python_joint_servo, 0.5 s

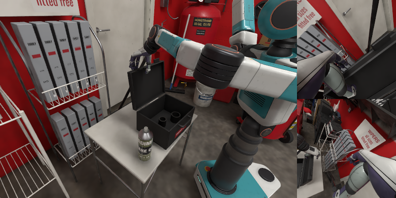R joints 18 147 -2 70 -28 78 167, 425 -457 1302, 0 0 -100, 100 0 0, 93, tips 15 -10 122, 21 103 119, 4 105 123, -13 105 119, -28 101 98. L joints 109 -6 -89 72 77 -58 36, 566 -266 943, 4 -4 -100, -67 74 -5, 62, tips 15 -9 122, 21 -86 123, 4 -86 123, -12 -87 120, -28 -87 105. Torso joints 259. Camera 632 473 1237, -13 -83 -55, -99 12 5
right.servo_j([0.319, 2.561, -0.043, 1.215, -0.494, 1.365, 2.912])
right.gripper.move(0.093)
right.move_thumb(0.015, -0.010, 0.122)
right.move_index(0.021, 0.103, 0.119)
right.move_middle(0.004, 0.105, 0.123)
right.move_ring(-0.013, 0.105, 0.119)
right.move_little(-0.028, 0.101, 0.098)
left.servo_j([1.900, -0.097, -1.562, 1.254, 1.347, -1.018, 0.621])
left.gripper.move(0.062)
left.move_thumb(0.015, -0.009, 0.122)
left.move_index(0.021, -0.086, 0.123)
left.move_middle(0.004, -0.086, 0.123)
left.move_ring(-0.012, -0.087, 0.120)
left.move_little(-0.028, -0.087, 0.105)
torso.move(0.259)

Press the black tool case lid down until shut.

right.servo_j([0.320, 2.561, -0.043, 1.216, -0.494, 1.364, 2.912])
left.servo_j([1.901, -0.071, -1.562, 1.302, 1.329, -1.013, 0.652])
left.gripper.move(0.055)
left.move_thumb(0.015, -0.016, 0.122)
left.move_index(0.021, -0.081, 0.123)
left.move_middle(0.004, -0.084, 0.123)
left.move_ring(-0.012, -0.081, 0.120)
left.move_little(-0.028, -0.082, 0.106)
